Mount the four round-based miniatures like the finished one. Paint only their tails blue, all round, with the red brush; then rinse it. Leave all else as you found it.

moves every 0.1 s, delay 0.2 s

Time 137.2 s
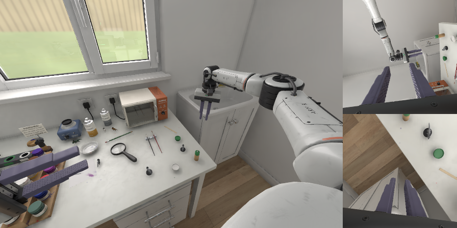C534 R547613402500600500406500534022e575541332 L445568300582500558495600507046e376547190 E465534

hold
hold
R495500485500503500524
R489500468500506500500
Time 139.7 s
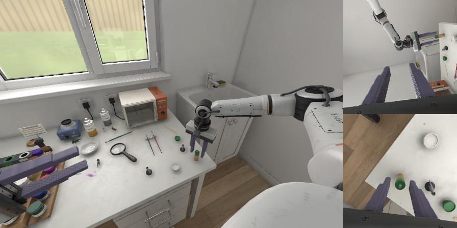C534 R533637356501600500418500557046e595545323 L445568299582500558495600507046e376547190 E465534

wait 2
R500500500500500500460
R500499500500500500460
R500499500500500500460
hold
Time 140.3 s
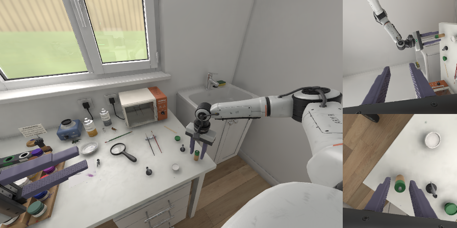C534 R533639357501600501418500557046e594546323 L445568299582500558495600507046e376547190 E465534

hold
R500500500500500500473
hold
hold
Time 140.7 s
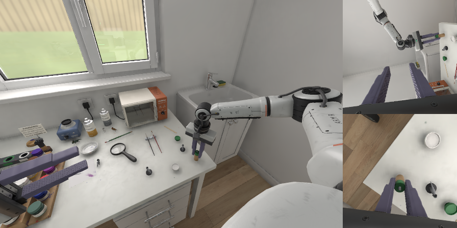C534 R533639357501600501418500557023e594546323 L445568299582500558495600507046e376547190 E465534

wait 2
R499482500
R497463498499500501500
R487452491495500506500
R475450484491500512500
R462455476486500519500
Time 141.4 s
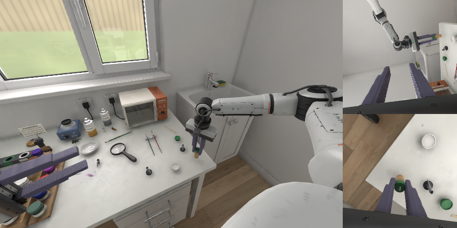C534 R532631356500600500418500557023e596544322 L445568299582500558495600507046e376547190 E465534

R452461469482500524500
R448464466481500527500
R447464466481500528500e501500500 Le500500501
R447463467480500528500
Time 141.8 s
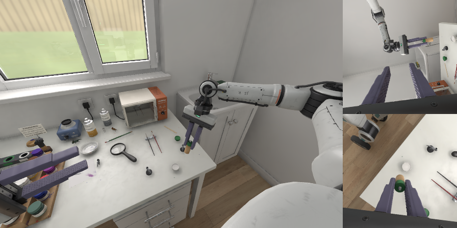C534 R516611346474595481419489558023e598542320 L445568299582500558495600507046e376547190 E465534

R448462467480500527500
R449461468481500527500
R449460468481501528500
R450460469481501528500
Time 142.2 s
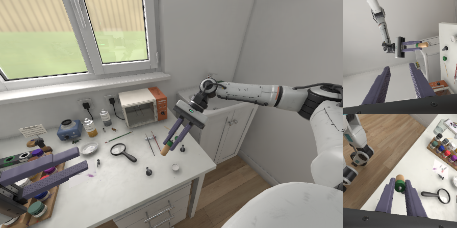C534 R493595331440567457426475563023e598544321 L445569299582500558495600507046e376548190 E465534

R452461470481500526500e484513510
R453467470483500522500
R455474471487501518500
R458484472492501512500
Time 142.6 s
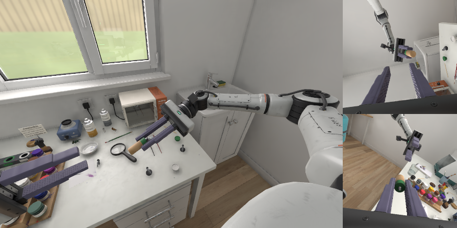C534 R472577317421524443439466571023e592549324 L445568299582500558495600507046e376548190 E465534

R461493473496501506500
R467498477
R476500482e480501507
R487501490e488499504
